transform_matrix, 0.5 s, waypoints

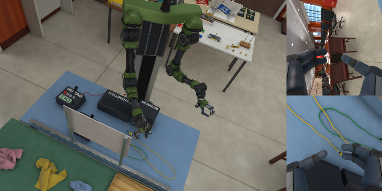R 627 -107 141, 10 -10 -99, 13 -99 11, 31, tips 0 -25 130, 12 24 130, -12 24 130. L 530 432 287, 88 41 -26, -24 -11 -97, 32, tips 0 25 130, 12 -24 131, -12 -24 130. Base. Camera 1359 -405 1631, -59 18 -78, 10 98 16
right matrix: 0.987 0.129 0.098 0.627 0.138 -0.986 -0.097 -0.107 0.084 0.109 -0.990 0.141; gripper: 0.031; thumb: 0.000 -0.025 0.130; index: 0.012 0.024 0.130; middle: -0.012 0.024 0.130
left matrix: 0.422 -0.236 0.875 0.530 -0.906 -0.111 0.408 0.432 0.001 -0.965 -0.260 0.287; gripper: 0.032; thumb: 0.000 0.025 0.130; index: 0.012 -0.024 0.131; middle: -0.012 -0.024 0.130
base: 0.000 0.000 0.000

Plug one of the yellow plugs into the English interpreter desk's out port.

right matrix: 0.987 0.128 0.097 0.627 0.137 -0.986 -0.097 -0.107 0.083 0.109 -0.991 0.140; thumb: 0.000 -0.024 0.130; index: 0.012 0.025 0.131
left matrix: 0.422 -0.235 0.875 0.530 -0.906 -0.112 0.407 0.431 0.002 -0.966 -0.260 0.287; middle: -0.012 -0.024 0.131
base: 0.009 0.020 -0.124
